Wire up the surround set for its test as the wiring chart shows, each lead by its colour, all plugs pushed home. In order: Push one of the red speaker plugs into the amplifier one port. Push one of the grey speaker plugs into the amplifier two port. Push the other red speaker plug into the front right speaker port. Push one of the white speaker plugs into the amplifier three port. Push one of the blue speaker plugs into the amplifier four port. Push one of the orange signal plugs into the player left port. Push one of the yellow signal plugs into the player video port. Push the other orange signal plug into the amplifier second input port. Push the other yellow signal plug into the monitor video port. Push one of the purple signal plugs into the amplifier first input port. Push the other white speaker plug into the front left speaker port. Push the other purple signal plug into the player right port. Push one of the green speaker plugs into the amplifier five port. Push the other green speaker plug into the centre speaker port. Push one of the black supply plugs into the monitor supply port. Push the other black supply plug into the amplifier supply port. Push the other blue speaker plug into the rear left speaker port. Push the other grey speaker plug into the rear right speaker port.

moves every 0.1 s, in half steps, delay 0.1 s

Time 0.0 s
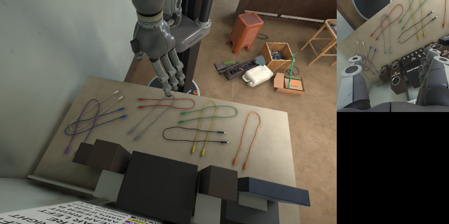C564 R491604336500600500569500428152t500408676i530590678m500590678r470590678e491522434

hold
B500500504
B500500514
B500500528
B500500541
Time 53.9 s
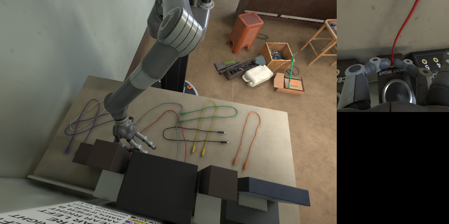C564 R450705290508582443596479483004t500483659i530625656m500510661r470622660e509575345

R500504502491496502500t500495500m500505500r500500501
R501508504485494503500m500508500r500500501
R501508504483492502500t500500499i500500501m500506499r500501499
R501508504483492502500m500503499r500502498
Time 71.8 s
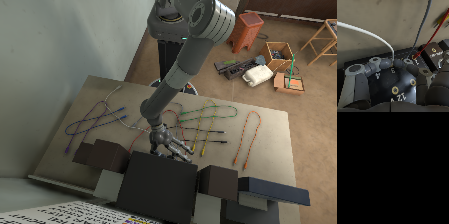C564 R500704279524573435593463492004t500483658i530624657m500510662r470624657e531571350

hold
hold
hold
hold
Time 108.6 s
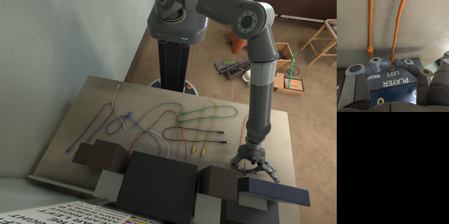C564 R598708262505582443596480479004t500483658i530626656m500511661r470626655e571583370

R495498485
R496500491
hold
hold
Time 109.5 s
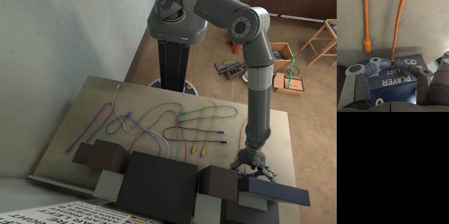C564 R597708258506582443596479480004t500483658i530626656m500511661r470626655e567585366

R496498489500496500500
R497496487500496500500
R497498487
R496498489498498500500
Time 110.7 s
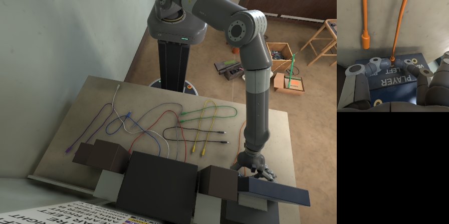C564 R596708255507581442596479484005t500483658i530626656m500511661r470626655e565586364

R503508507487494503500t500495500m500505500
R504508509483492502500t500497500m500504500
R502508509483492502500
R502506509485494501500t500501500i500499501m500502500r500500501
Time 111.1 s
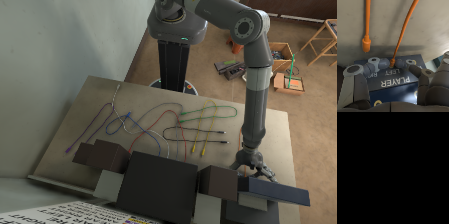C564 R597709257509576435597480490013t500479658i530626656m500516661r470626655e572589370

R501504506487494501500
R501502502r500499501
hold
Rr500499501
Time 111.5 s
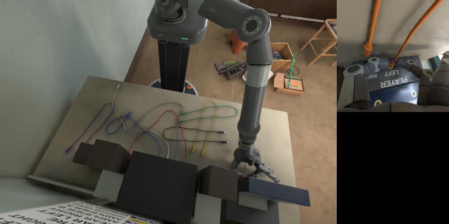C564 R597710258511570430598480496014t500480658i530625656m500518661r470626656e578593376

Rm500500499
Rt500504500m500495499
Rt500505500m500494500
Rt500505500m500495500
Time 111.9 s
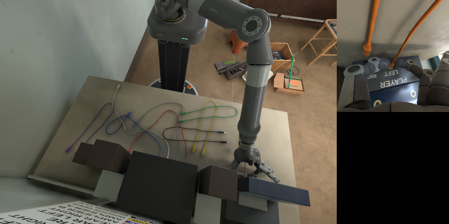C564 R597710258511570430598480496013t500481658i530625657m500517660r470625657e578593377

Rt500504500m500495500
Rt500503497i500498502m500494496r500498502
Rt500507494i500495505m500486491r500494505
Rt500511492i500492507m500480487r500493506
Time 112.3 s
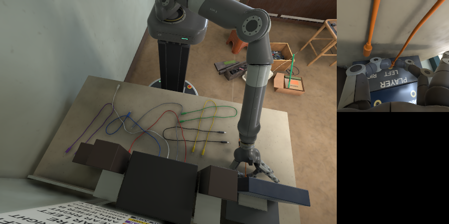C564 R597710258511570430598480496006t500484659i530625657m500513661r470625657e578593377

Rt500513492i500492507m500479487r500492506
Ri500492506m500480488r500492506
Ri500491507r500492506
Rt500514492i500493505m500479488r500492505
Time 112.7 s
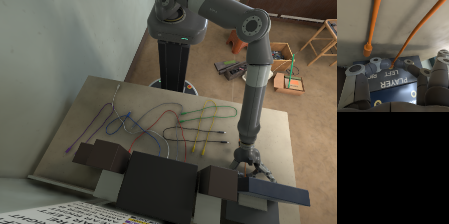C564 R597710258511570430598480495004t500484658i530616665m500511659r470616664e578593377

Rm500479487r500492505
Ri500499501r500492505
Rt500515491i500499501r500492505
Rr500492505
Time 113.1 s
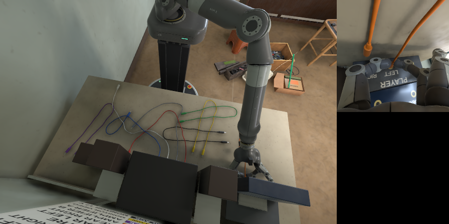C564 R597710258511570430598480495003t500484658i530609670m500510659r470606671e578593377

hold
R501498496
R499498494
R498496489
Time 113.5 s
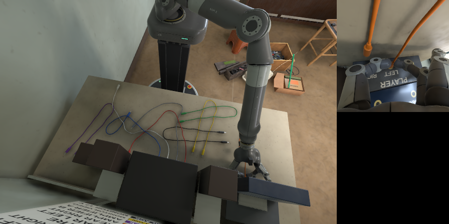C564 R597710258511570430598480495003t500484658i530607671m500511659r470599675e578593377

R497496485
R498496481
R497494479
R495494476
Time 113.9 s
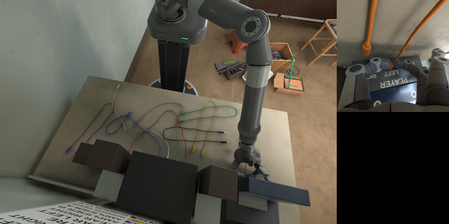C564 R597710257511570430598480495003t500484658i530607671m500511659r470598675e578594376

R496494481
hold
hold
R498494483t500513492i500502498m500481489r500503498
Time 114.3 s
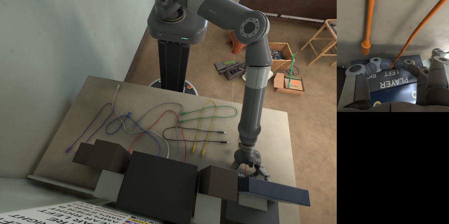C564 R597710256511571430598480495003t500484658i530607671m500511659r470598675e577594375

R497496485t500505496i500507495m500493495r500512493
R498498489t500496499i500509493m500506500r500523485
R497498495t500493500i500512491m500511501r500520486
R498498501500500500500t500492502i500510492m500512503r500515488
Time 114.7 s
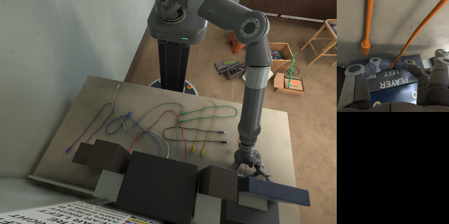C564 R597710255511570430598480495007t500482657i530614666m500513658r470614666e577594375

R500496510t500493501i500509492m500509502r500505496
R503486515t500497501m500503501r500505496
R508476520r500505496
R508470535m500499500r500503497
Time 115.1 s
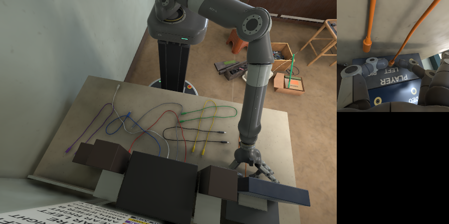C564 R597708257511570430598480495024t500476658i530623658m500523660r470622659e578592376

R507460547t500501500m500499500
R497452557501502502500
R480444557503504503500
R453440552504508501500
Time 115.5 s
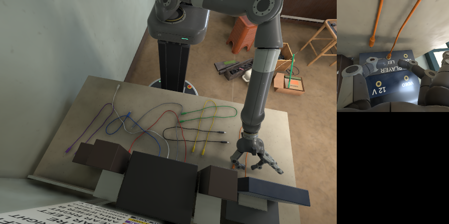C564 R597699268511571430598480495023t500476658i530624657m500522660r470625657e583581385

R427442546505512503500
R410452542507514504500
R398462541509514504500
R389478544509516504500
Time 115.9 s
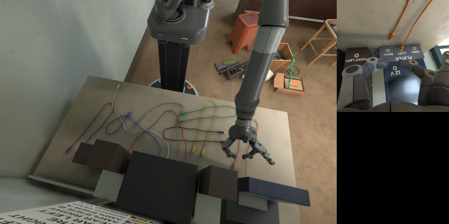C564 R581687279504573432597482486022t500476658i530624657m500522660r470625657e583564391

R387494543509516504500
R389510544510516502500
R391524542510516502500
R400538540510516502500
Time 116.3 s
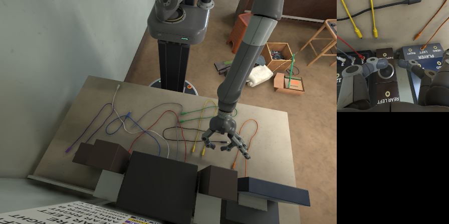C564 R557687289495578437595485474022t500476658i530624657m500522660r470625657e577554389

R414546535508514502500
R434546526506510501500
R455540518504506501500
R473526510
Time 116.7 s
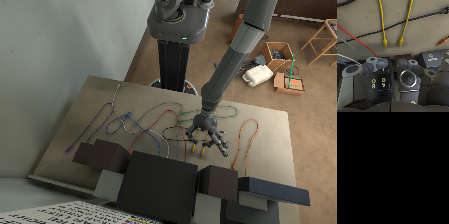C564 R540696296489581442593487465022t500476658i530624657m500522660r470625657e574557383

R488514505502502500500
R495506503
hold
hold
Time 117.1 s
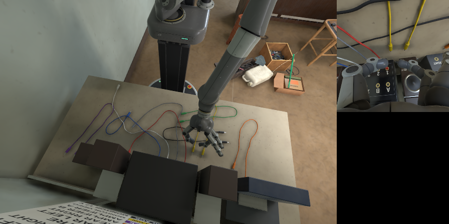C564 R537699297488581443592488464022t500476658i530624657m500522660r470625657e574560381

hold
R499508498
R499520498
R497538493500498500500
R496550491500496500500
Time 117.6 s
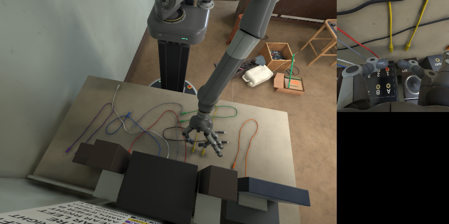C564 R537702296488581443592488463022t500476658i530624657m500522660r470625657e574562380

R495548495
R497538497
R498524500
R500514502
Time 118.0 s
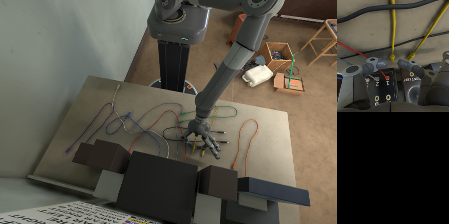C564 R536711295489581443593488465022t500476658i530624657m500522660r470625657e574571377

hold
R500500500
hold
hold
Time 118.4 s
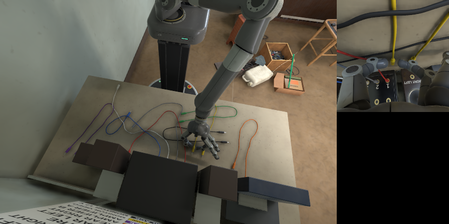C564 R536713295489581443593488465022t500476658i530624657m500522660r470625657e575573376

hold
hold
R500504500t500501500m500498500
R500508498500498500500t500504500m500495500
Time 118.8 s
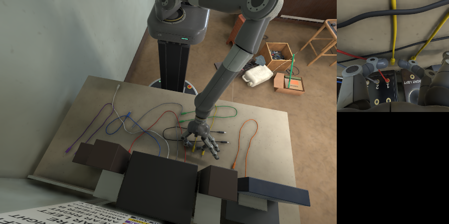C564 R536713295489581443593488465022t500476658i530624657m500522660r470625657e575573376

Rt500504500m500495500
Rm500495500
Rt500503501m500495500
Rt500503501m500495500
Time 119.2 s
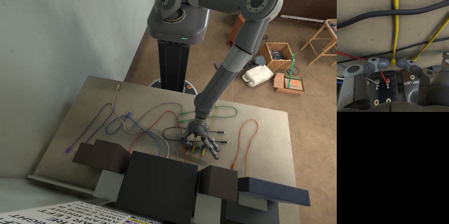C564 R536714295489581443593488466014t500480657i530624657m500517660r470625657e575574376

Rm500495500
Rt500504500m500495500
Rt500504500m500495500
Rt500499500m500499499
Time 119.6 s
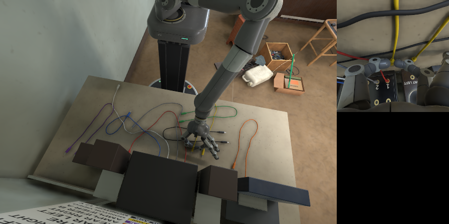C564 R536714295489581443593488466006t500482658i530624657m500512660r470625657e575574376

Rt500503498i500497503m500493496r500497503
Rt500504498i500496504m500492496r500494505
R502504500i500495505m500492496r500493506
Rt500505498i500492506m500491496
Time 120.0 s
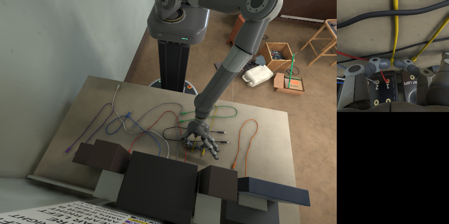C564 R536714295489581443593488466005t500482657i530623658m500511660r470623659e575574376

R502502500t500506498i500494505m500491495r500494504
R502500500t500506497i500496503m500490494r500495504
R500494500t500507497i500494504m500489494r500495504
R500484500i500495504r500495503
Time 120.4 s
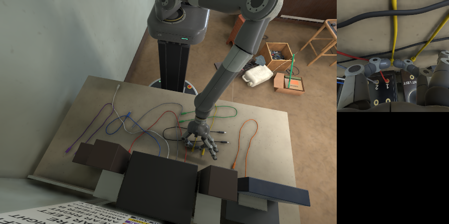C564 R536714295490581443593488466005t500482658i530618663m500510660r470615665e575573376

R500466500t500508496i500494504m500488493r500497502
R504450499t500509496i500493505m500487493r500496503
R515436497t500507496m500488493r500492505
R530428493i500492505
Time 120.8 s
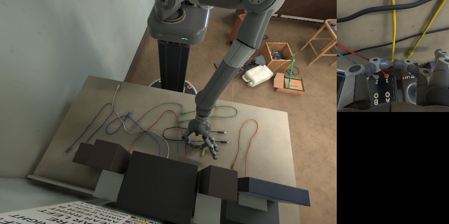C564 R537707295490581443593488466004t500483658i530611668m500510661r470611668e574567378

R556430489500498498500t500508496m500487493
R578440484499496498500t500509495i500495503m500485491r500495503
R596454478499496498500i500495502m500486492r500494503
R608466476500494498500t500507496i500496502m500488493
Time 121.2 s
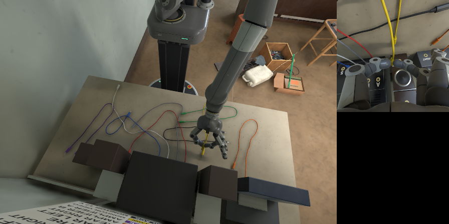C564 R548692292492581442594486468004t500483658i530603673m500510661r470603673e573554384

R613476473499494498500i500496502
R613486473499496496500i500496502r500497501
R613498475499496496500r500497501
R615506476499494496500
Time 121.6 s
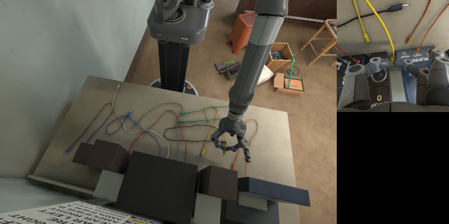C564 R573686287495581442594484471004t500483658i530598675m500510661r470597675e576553389

R613516475499494496500t500508495i500498501
R611524475499494496500
R606536478499494496500
R600544477499494496500t500509495i500499500m500485491
